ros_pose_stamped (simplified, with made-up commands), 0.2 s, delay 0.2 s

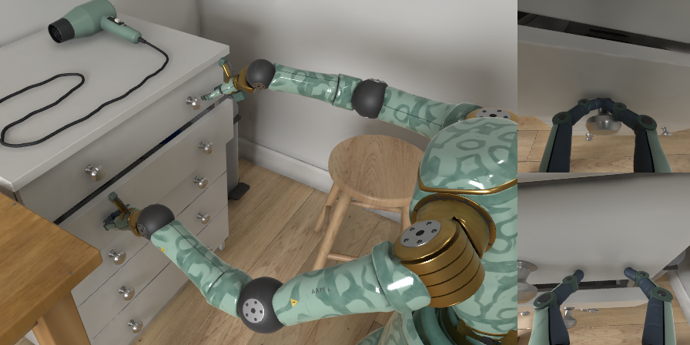R 748 -168 655, 84 0 -55, 0 -100 0, 41, tips 0 -26 97, 0 26 97. L 724 216 558, 87 -11 -48, -6 -99 12, 0, tips 0 4 92, 0 -5 93. Camera 103 655 1263, 40 -66 -64, -85 -53 2
right_pose: {position: {x: 0.7482, y: -0.1678, z: 0.6549}, orientation: {x: -0.880, y: 0.002, z: -0.475, w: 0.001}}
right_gripper: {position: 0.0410}
right_thumb: {thumb_x: 0.0000, thumb_y: -0.0260, thumb_z: 0.0965}
right_index: {index_x: 0.0000, index_y: 0.0259, index_z: 0.0966}
left_pose: {position: {x: 0.7235, y: 0.2156, z: 0.5579}, orientation: {x: 0.860, y: 0.006, z: 0.506, w: 0.066}}
left_gripper: {position: 0.0000}
left_thumb: {thumb_x: 0.0000, thumb_y: 0.0040, thumb_z: 0.0925}
left_index: {index_x: 0.0000, index_y: -0.0052, index_z: 0.0928}

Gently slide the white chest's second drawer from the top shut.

right_pose: {position: {x: 0.7550, y: -0.1681, z: 0.6550}, orientation: {x: -0.879, y: 0.000, z: -0.477, w: 0.001}}
right_gripper: {position: 0.0401}
right_thumb: {thumb_x: 0.0000, thumb_y: -0.0258, thumb_z: 0.0966}
right_index: {index_x: 0.0000, index_y: 0.0258, index_z: 0.0972}
left_pose: {position: {x: 0.7443, y: 0.2123, z: 0.5512}, orientation: {x: 0.860, y: -0.006, z: 0.508, w: 0.052}}
left_gripper: {position: 0.0001}
left_thumb: {thumb_x: 0.0000, thumb_y: 0.0041, thumb_z: 0.0936}
left_index: {index_x: 0.0000, index_y: -0.0009, index_z: 0.0921}
